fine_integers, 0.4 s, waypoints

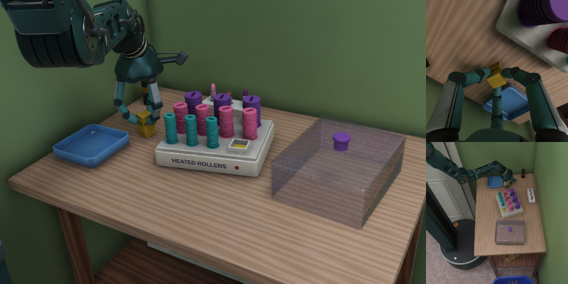R 522 161 847, 0 0 -100, -99 -14 0, 28, tips 0 -23 153, 17 10 153, -21 12 153. Camera -260 -420 1309, 77 41 -49, 44 -89 -5
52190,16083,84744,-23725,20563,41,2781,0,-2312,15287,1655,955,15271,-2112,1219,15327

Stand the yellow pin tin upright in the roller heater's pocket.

52192,16085,84743,-23726,20563,39,1077,0,-971,14702,495,250,14620,-517,222,14527
